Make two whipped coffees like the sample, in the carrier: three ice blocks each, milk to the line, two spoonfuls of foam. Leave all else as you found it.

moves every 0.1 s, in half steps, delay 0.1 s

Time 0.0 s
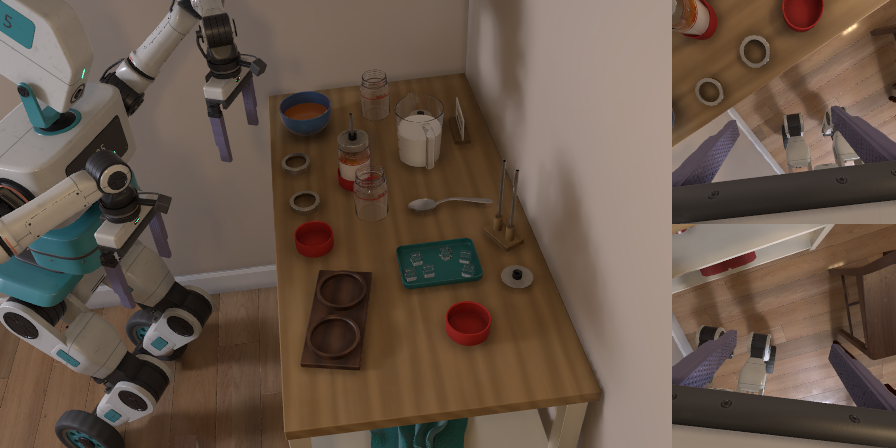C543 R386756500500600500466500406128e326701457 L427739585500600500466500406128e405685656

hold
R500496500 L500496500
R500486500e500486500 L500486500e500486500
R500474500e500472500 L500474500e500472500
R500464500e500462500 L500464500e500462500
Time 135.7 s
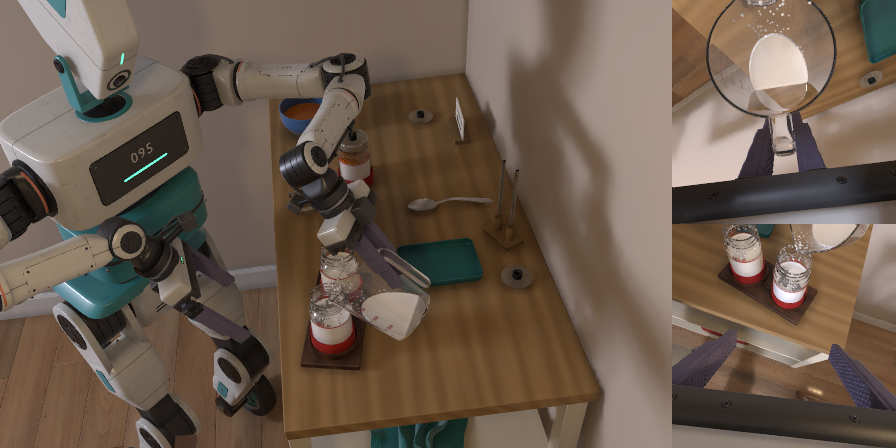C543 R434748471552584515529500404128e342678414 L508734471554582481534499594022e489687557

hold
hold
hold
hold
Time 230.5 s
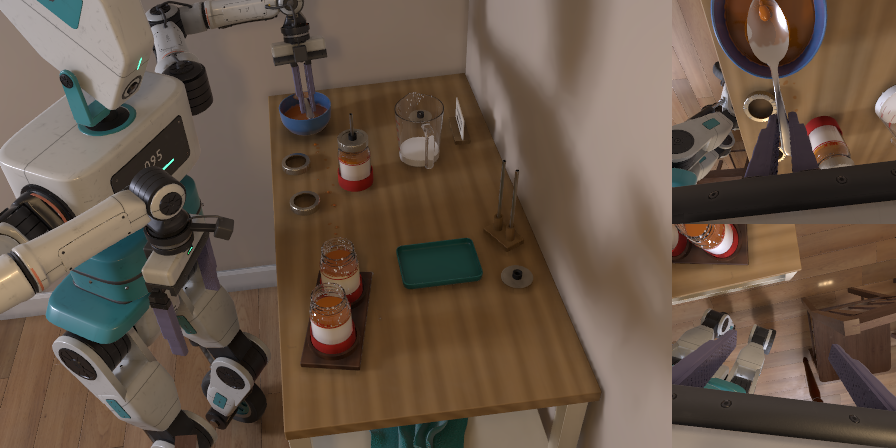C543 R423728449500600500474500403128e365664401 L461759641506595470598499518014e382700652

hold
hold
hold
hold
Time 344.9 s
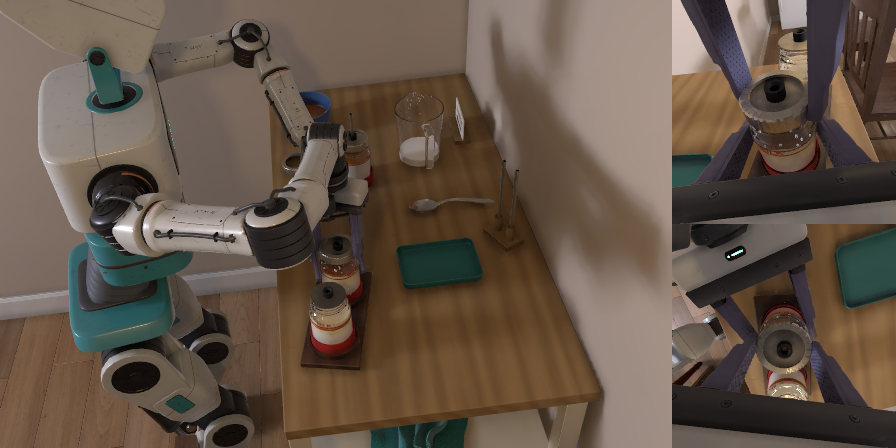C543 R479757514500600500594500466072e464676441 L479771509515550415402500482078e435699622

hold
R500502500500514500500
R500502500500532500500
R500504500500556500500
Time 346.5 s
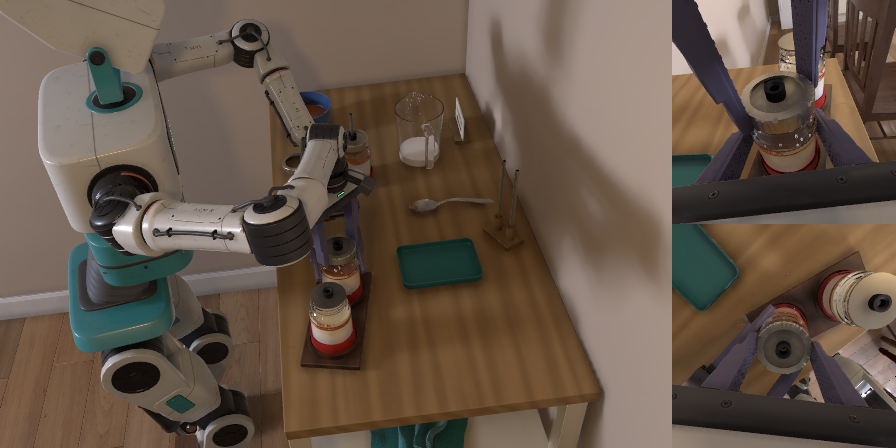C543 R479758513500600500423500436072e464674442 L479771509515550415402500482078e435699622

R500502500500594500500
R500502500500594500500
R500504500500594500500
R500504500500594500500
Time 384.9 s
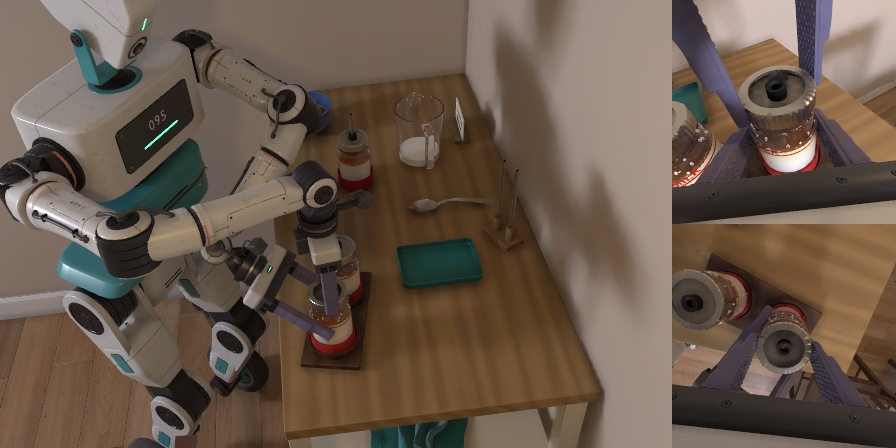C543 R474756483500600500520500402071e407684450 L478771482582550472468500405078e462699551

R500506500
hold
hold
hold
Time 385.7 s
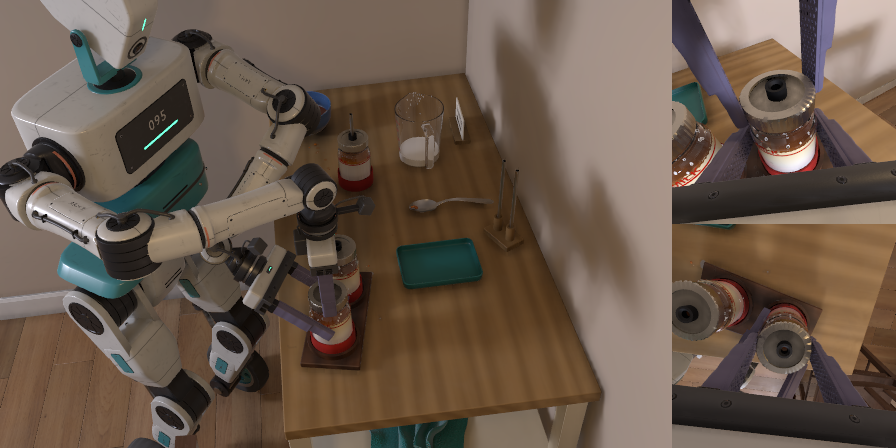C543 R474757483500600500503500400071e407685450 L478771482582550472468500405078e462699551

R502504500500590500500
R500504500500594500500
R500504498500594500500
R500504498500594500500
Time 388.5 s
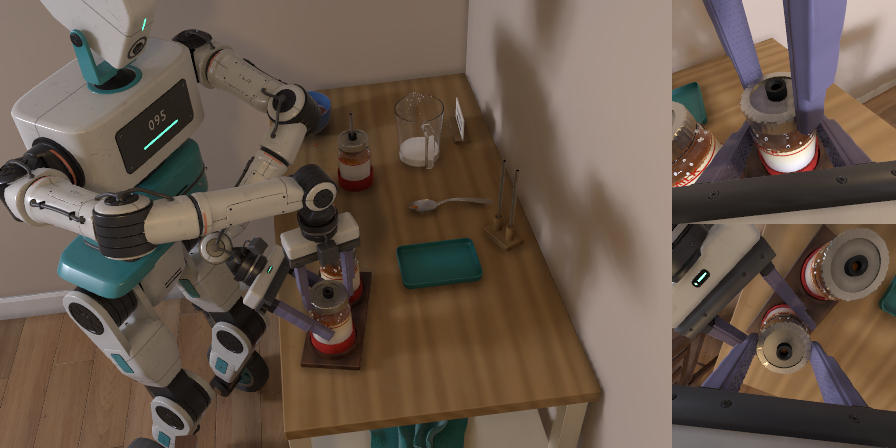C543 R474758483500600500594500534071e407678452 L478771482582550472468500405078e462699551

R502506498500526500500
R502504498500526500500
R500504498502526498500
R500504498502528498500
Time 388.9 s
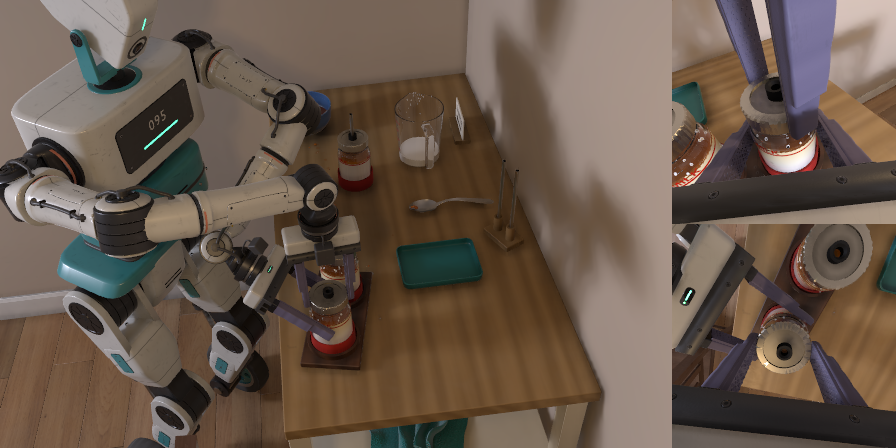C543 R474758483500600500599500516071e407677452 L478771482582550472467500405078e463699551

R502506498500528500500
R500500500500500500500 L500500500500500500500
hold
hold
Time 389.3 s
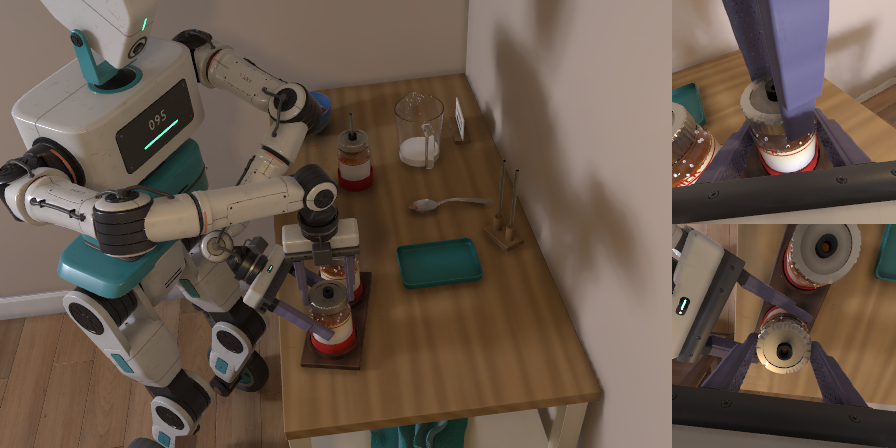C543 R474758483500600500600500508071e407677452 L478771482582550472467500406078e463698552

hold
hold
hold
R500500500500496500521 L500500498500502500526
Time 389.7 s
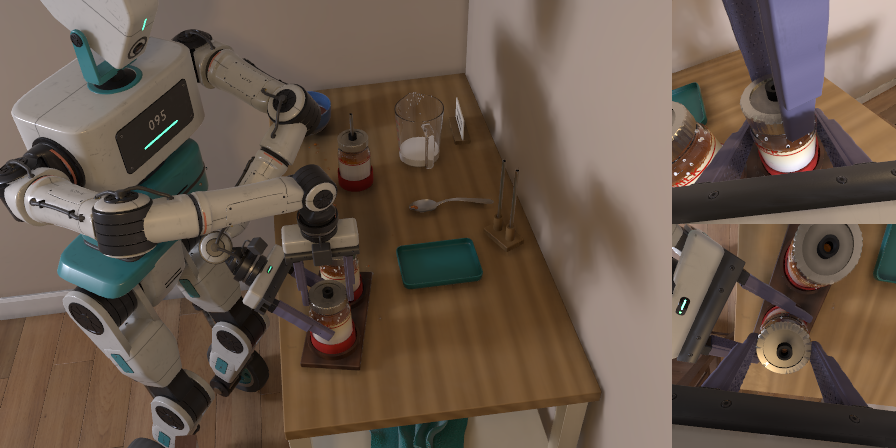C543 R474758483500600500600500508071e407677452 L478771482582550472467500405078e462699551

hold
hold
hold
hold
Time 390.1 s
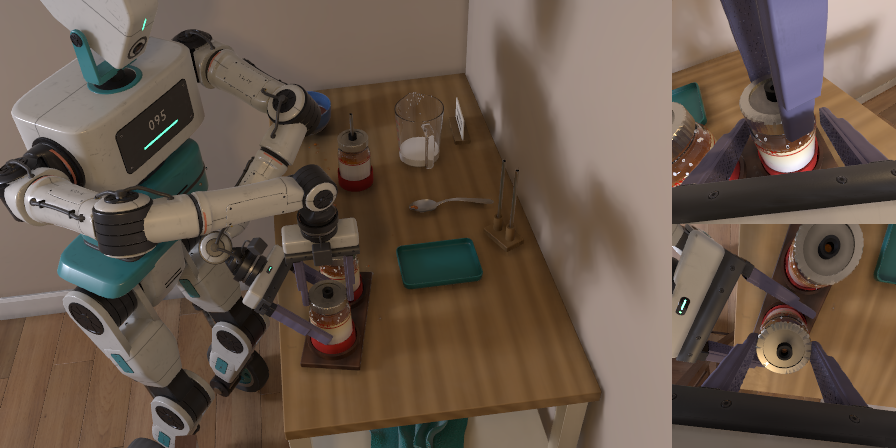C543 R474758483500600500600500509075e407677452 L478771481582550472467500406104e462699551

hold
hold
hold
hold
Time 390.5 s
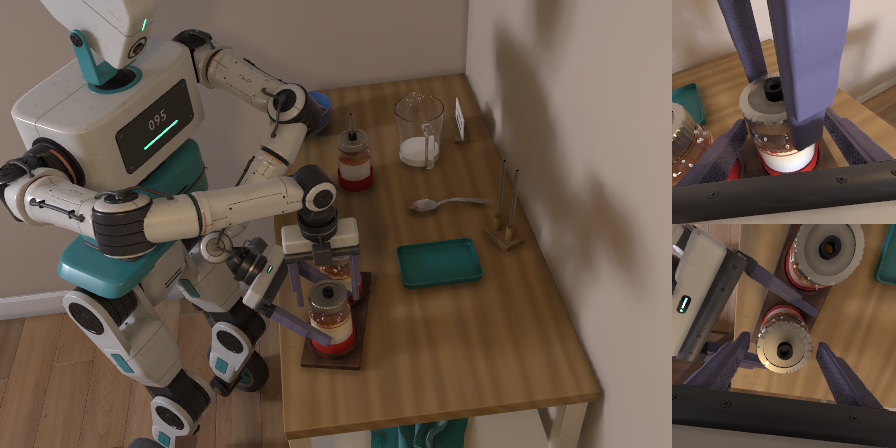C543 R474758483500600500600500510092e407677452 L478771481582550471467500406104e463698551

hold
R500482500 L484490506
R500460498 L467478513
R491434489 L442464522
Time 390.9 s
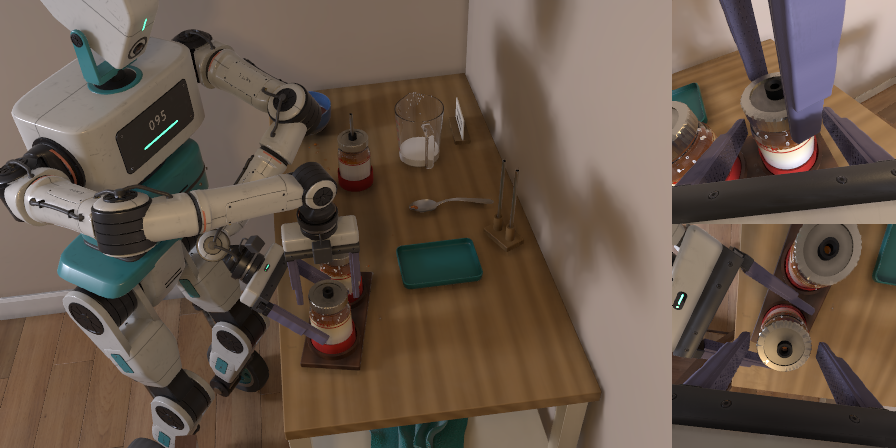C543 R474755483500600500600500510092e407676452 L476770482582550471467500406104e463698551

R482414480 L426454528500498500500e484480484
R472410467e483470490 L435450529e486476485
R468418461e460464480 L455448531500498502500e496474496
R472440467 L483444534502498504500e514466517
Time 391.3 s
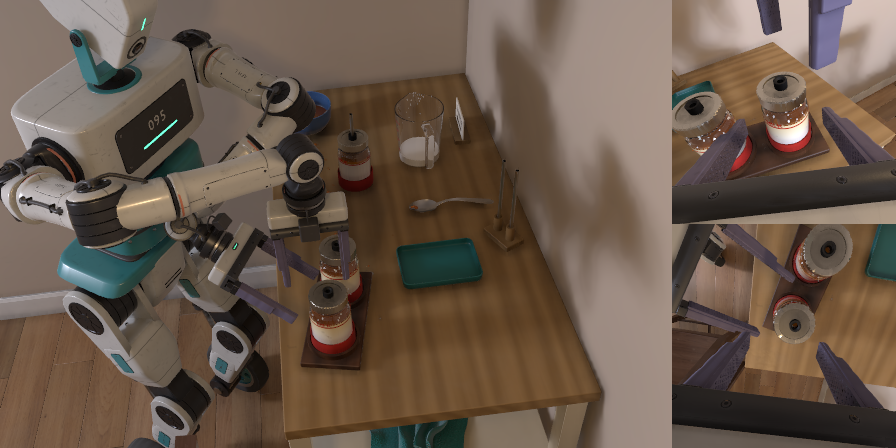C543 R469737477500600500600500510092e401669449 L462760488581550471467500406104e461694549

R482458478 L510438541503498506500e528444535
R491482489 L534446559503500510500e545444562
L554454571503500512500e559452588
L564470578505500512500e561462606
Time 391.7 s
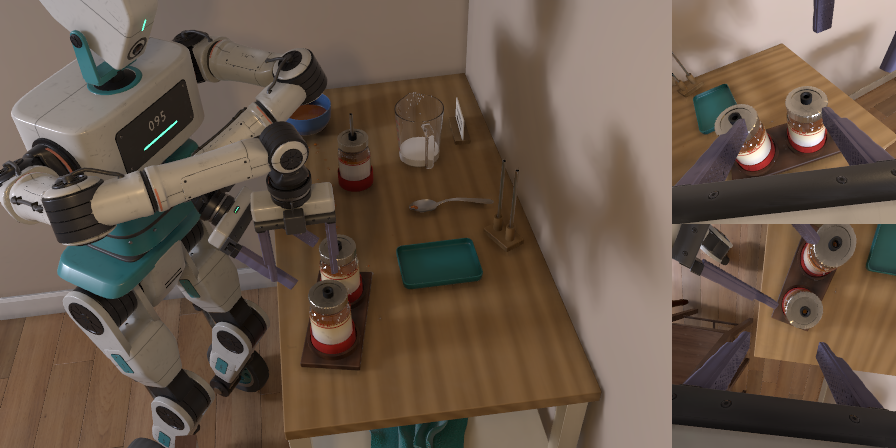C543 R466729473500600500600499510092e395664447 L466747499578556472467499406104e467683558

L568482579505500512500e554470617
L570486579505500514500e543480624
L570488579505500514500e534486633
L570490579505500514500e520488635
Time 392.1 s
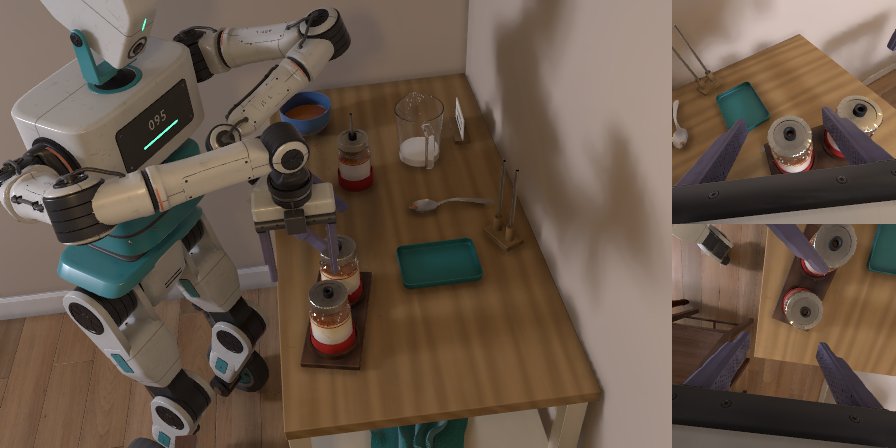C543 R466730473500600500600500510092e396664447 L481743517572564474466500406104e479677584

L571488581505498512500e508492636
L571488581505498512500e496498635
L571488581505500514500e483504630
L572488579505500514500e474508621
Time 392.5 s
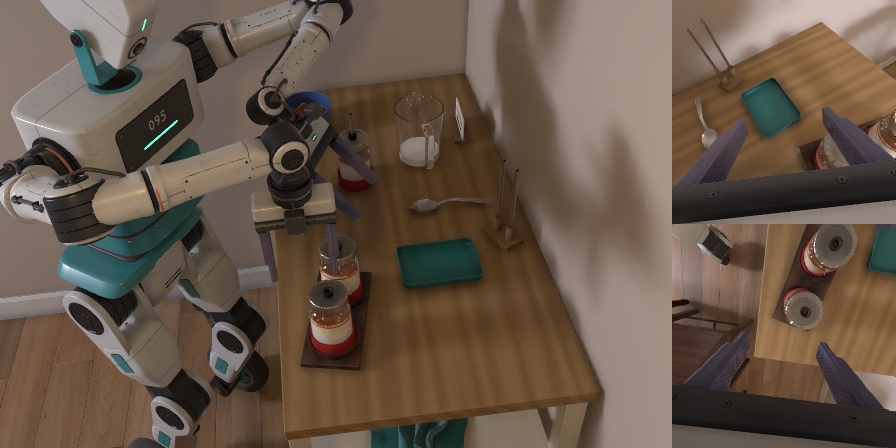C543 R466730473500600500600500510092e396664447 L496740534565572476466500406104e481675615

L570488579505500512500
L571488581505500512500
L571486581505500514500
L570488579505500514500
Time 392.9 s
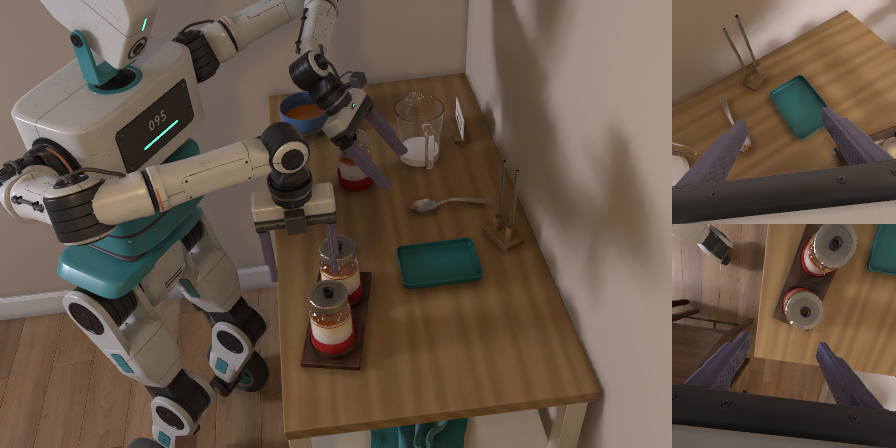C543 R466730473500600500600500510092e396664447 L512737552557579478465499406104e474678640

L570488579505500512500e471510547
L570488579507500511500e474506541
L568486579507502511500e483510526
L568488579505502514500e488506517
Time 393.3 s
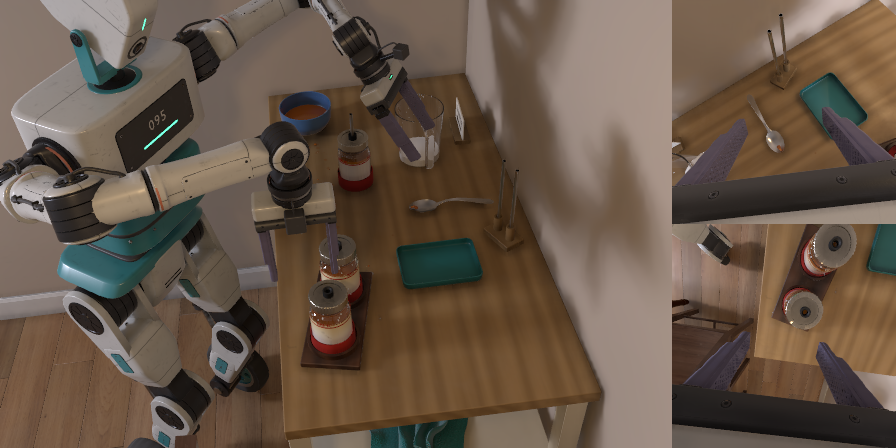C543 R466729473500600500600500510092e396664447 L528735570549585481465500406104e468681652

L570488579505500512500e495500507
L571486581505500512500e500494498
L568488579507500511500e507494489
L568486579507500511500
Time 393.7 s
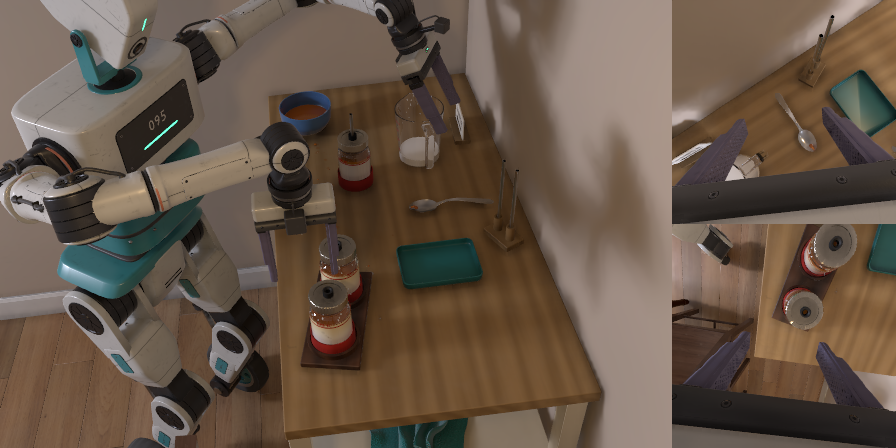C543 R466730473500600500600500510092e396664447 L543732588540590484464499407104e466682654

L566488576505500512500
L552490557505500508500
L534494537504500504500
R498500500 L516496520502500502500
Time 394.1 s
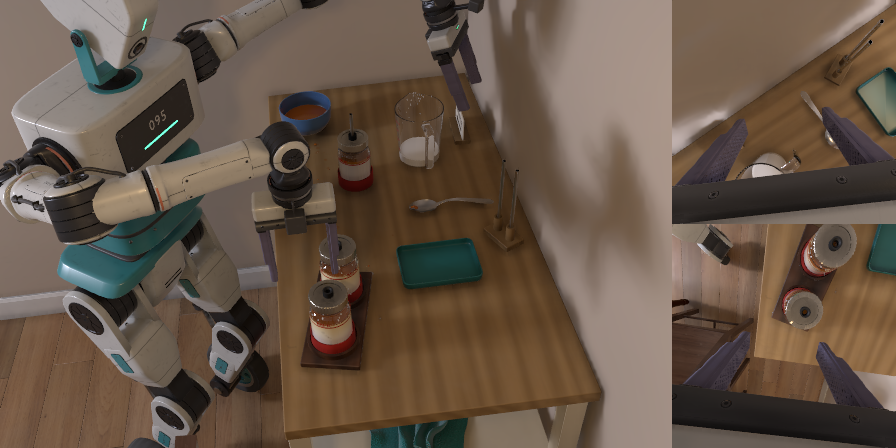C543 R466730473500600500600500510092e396664447 L556729602532594487464499407104e470680648

hold
hold
hold
hold
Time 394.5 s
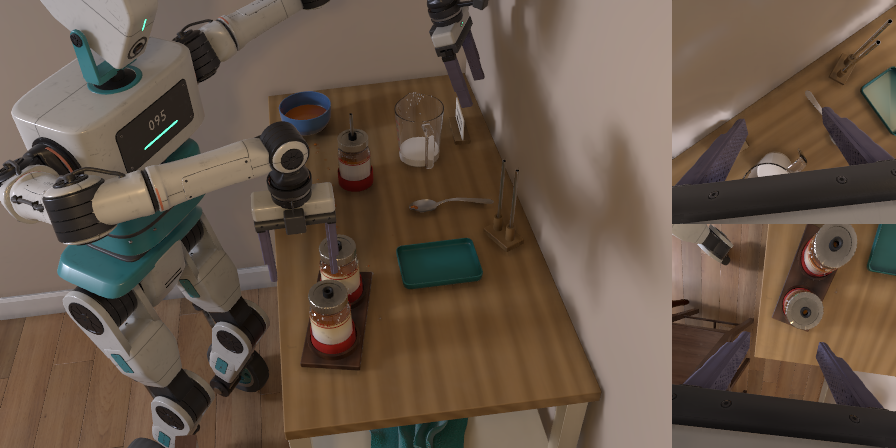C543 R466730473500600500600500510092e396664447 L557729604532594487463500407104e470680647

B500500498
B500500488
B500500471
L501500494 B500500455
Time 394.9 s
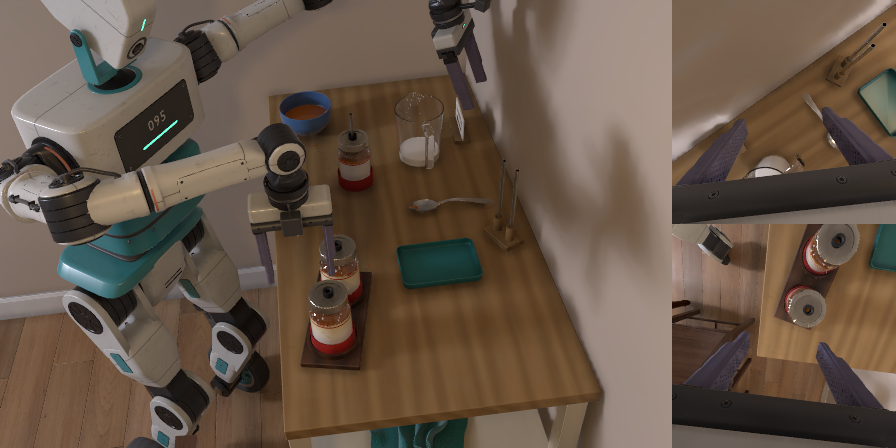C543 R464729471500600500600500507092e394664446 L558729599532594486461499408104e472680646

R498502496 B500500445
B500500444
B500500450
B500500463
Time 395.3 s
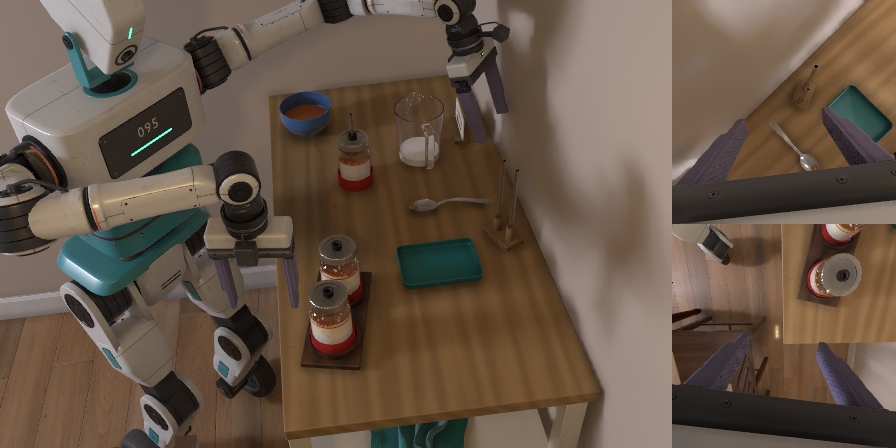C543 R448730455500600500600500491092e376664443 L562729566529594481447500415104e484680628

L500500502 B500500481
R502498502
L501500506
R502500502
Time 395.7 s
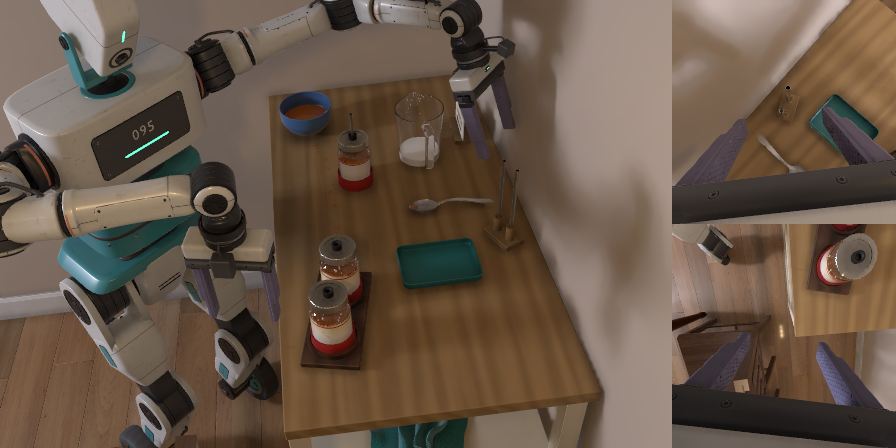C543 R443730452500600500599500486092e368664443 L562729557528594480443500418104e489680619

hold
L500500498
hold
hold
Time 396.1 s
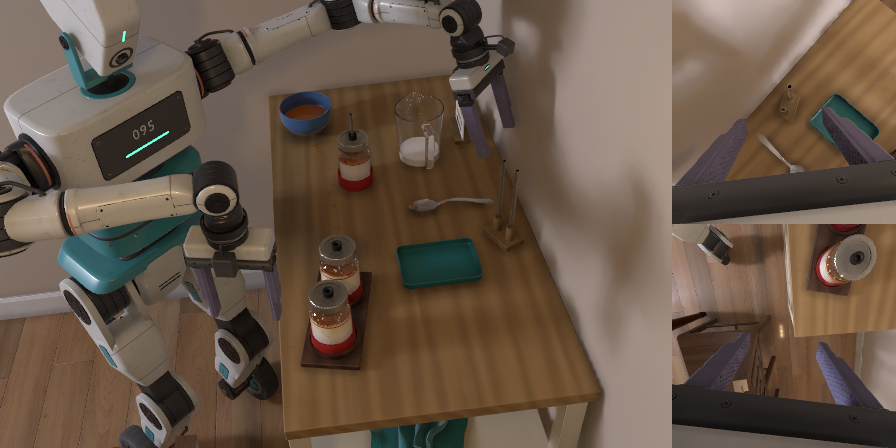C543 R443730452500600500599500486092e368664443 L562729557528594480443500418104e488680620

hold
hold
hold
hold
